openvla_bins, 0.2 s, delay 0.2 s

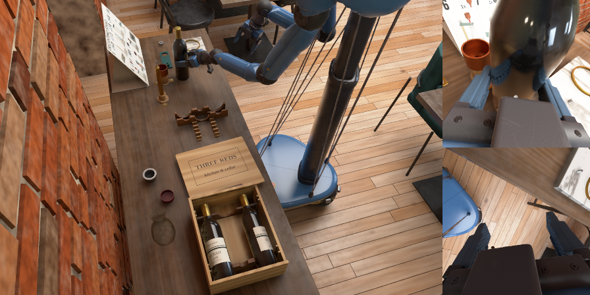R 114 -512 1759, -37 55 75, -76 -65 10, 91. L -199 -452 1795, -79 -9 60, 48 -70 53, 74. Base. Camera 1264, 0 -61 -79

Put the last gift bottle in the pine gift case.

128 128 128 128 128 128 247 128 120 118 128 128 128 173 128 128 128
